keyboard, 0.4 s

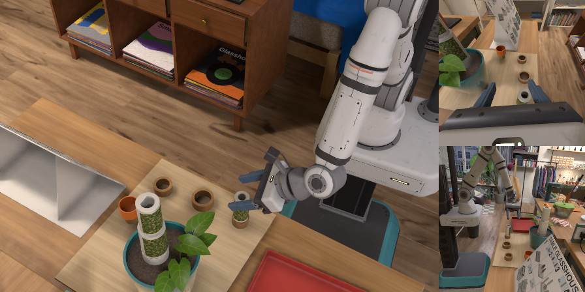R 56 952 703, -74 61 28, 32 -4 95, 70. Camera 1135, 1 75 66, 100 -1 0

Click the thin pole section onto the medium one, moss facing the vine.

> d31 f19 s1 k1 e16 j3
